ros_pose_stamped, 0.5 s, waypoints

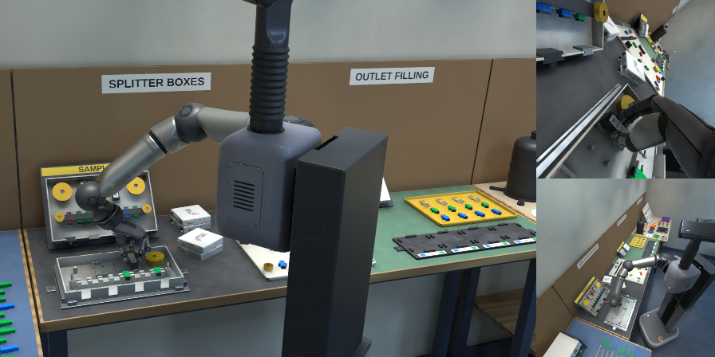R 460 -148 34, -2 1 -100, -66 -75 0, 13, tips 13 26 104, 20 52 105, 5 52 105, -8 36 47. Base. Camera -486 1126 857, 40 -85 -36, -89 -44 6
pose: {position: {x: 0.4605, y: -0.1481, z: 0.0340}, orientation: {x: -0.935, y: 0.355, z: 0.013, w: 0.002}}
gripper: {position: 0.0134}
thumb: {thumb_x: 0.0128, thumb_y: 0.0256, thumb_z: 0.1043}
index: {index_x: 0.0200, index_y: 0.0516, index_z: 0.1051}
middle: {middle_x: 0.0055, middle_y: 0.0517, middle_z: 0.1051}
ring: {ring_x: -0.0085, ring_y: 0.0357, ring_z: 0.0472}
base: {forward: 0.0000, left: 0.0000, turn_left: 0.000}

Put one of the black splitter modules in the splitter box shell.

pose: {position: {x: 0.4588, y: -0.1481, z: 0.0327}, orientation: {x: -0.935, y: 0.355, z: 0.010, w: 0.002}}
gripper: {position: 0.0006}
thumb: {thumb_x: 0.0137, thumb_y: 0.0377, thumb_z: 0.1009}
index: {index_x: 0.0189, index_y: 0.0450, index_z: 0.1032}
middle: {middle_x: 0.0046, middle_y: 0.0459, middle_z: 0.1020}
ring: {ring_x: -0.0084, ring_y: 0.0358, ring_z: 0.0471}
base: {forward: -0.0001, left: -0.0002, turn_left: 0.000}
